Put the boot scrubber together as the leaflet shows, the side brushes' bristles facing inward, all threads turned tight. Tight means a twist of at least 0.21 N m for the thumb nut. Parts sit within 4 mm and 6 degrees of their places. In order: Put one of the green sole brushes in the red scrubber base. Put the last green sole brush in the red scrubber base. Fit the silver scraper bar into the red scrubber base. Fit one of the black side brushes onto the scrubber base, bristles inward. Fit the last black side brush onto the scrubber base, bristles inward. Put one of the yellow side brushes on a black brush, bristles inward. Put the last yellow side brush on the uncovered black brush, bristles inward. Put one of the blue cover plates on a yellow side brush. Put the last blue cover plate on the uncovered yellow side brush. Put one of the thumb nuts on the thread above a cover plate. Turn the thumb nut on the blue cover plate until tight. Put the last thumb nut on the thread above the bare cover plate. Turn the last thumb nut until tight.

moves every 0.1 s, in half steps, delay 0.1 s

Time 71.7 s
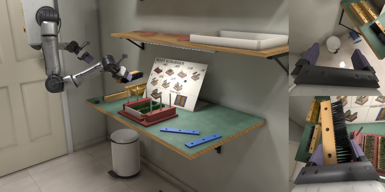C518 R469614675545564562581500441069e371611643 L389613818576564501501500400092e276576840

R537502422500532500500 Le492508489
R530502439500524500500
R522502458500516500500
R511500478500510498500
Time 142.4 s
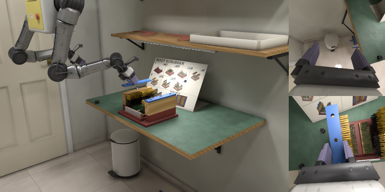C518 R482617664548579538562500422035e379591635 L384613785572565524531500405092e287581721

hold
hold
hold
R500510500502500500500
R500520500
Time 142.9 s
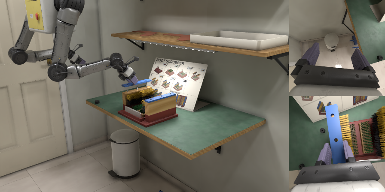C518 R482617664548579538562500422035e379590635 L384613785572565524531500405092e287581721

R500524498
R500522498
R500522500
R500522500
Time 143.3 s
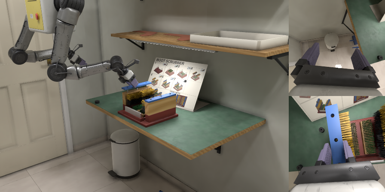C518 R482621664548579539562500422035e378590635 L384613785572565524531500405092e287581721

R500522500
R500522500
R500514500
hold
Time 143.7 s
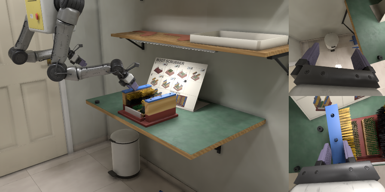C518 R482626664548579539562500422035e378590635 L384613785572565524531500405092e287581721

hold
R500502500500500500519
hold
hold
hold
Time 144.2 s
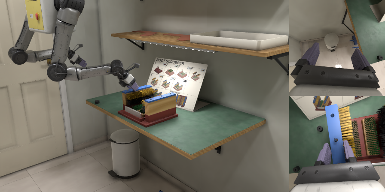C518 R482627664548579539562500422042e378590635 L384613785572565524531500405092e287581721

hold
hold
R495488497
R486468490e488494488
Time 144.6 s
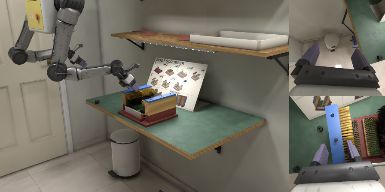C518 R482627664548579539562500422054e378590635 L384613785572565524531500405092e287581721

R472452488498496502500e481492479
R456446492497488505500
R448464505493478507500
R449496522491470509500
